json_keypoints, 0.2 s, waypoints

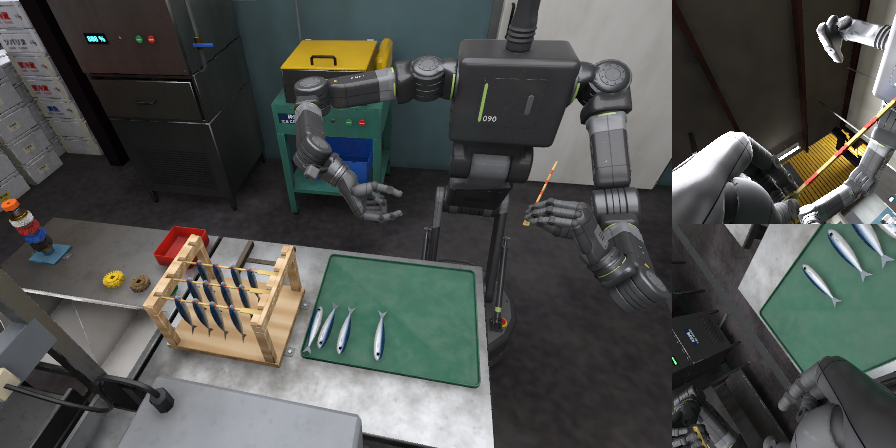R 448 -250 310, -4 100 4, 38 6 -92, 16, tips 15 25 124, 15 69 126, 6 43 74, -10 40 66, -21 39 59. L 459 31 331, -40 -90 -17, 24 8 -97, 0, tips 15 -39 124, 22 -53 125, 4 -51 125, -13 -48 121, -27 -49 109. Base. Camera 1119 -188 876, -70 -22 -68, -23 97 -7
{"right": {"points": [453.2, -369.5, 304.7, 441.4, -250.7, 326.8, 455.3, -248.6, 293.4], "thumb": [15.5, 25.0, 124.0], "index": [15.4, 69.1, 125.8], "middle": [6.1, 43.4, 74.1], "ring": [-9.6, 40.3, 66.2], "little": [-21.0, 38.6, 59.1]}, "left": {"points": [506.9, 139.0, 352.1, 461.8, 31.6, 321.5, 457.1, 29.9, 340.9], "thumb": [15.5, -38.5, 124.0], "index": [22.2, -53.2, 125.5], "middle": [3.7, -50.6, 125.0], "ring": [-13.1, -47.7, 121.4], "little": [-27.1, -49.5, 109.1]}, "base": [0.0, 0.0, 0.000]}

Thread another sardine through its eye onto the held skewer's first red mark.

{"right": {"points": [452.6, -369.8, 304.7, 440.8, -251.1, 327.1, 454.8, -248.9, 293.5], "thumb": [15.4, 25.1, 124.0], "index": [14.4, 68.9, 125.6], "middle": [5.8, 43.7, 73.6], "ring": [-9.6, 39.9, 65.7], "little": [-20.8, 38.5, 59.0]}, "left": {"points": [506.3, 138.6, 352.6, 461.2, 31.3, 321.6, 456.4, 29.6, 341.2], "thumb": [14.3, -54.4, 117.6], "index": [20.9, -44.0, 121.7], "middle": [4.1, -46.5, 123.0], "ring": [-12.4, -45.1, 120.0], "little": [-27.1, -49.4, 109.1]}, "base": [-0.3, 10.2, 0.007]}
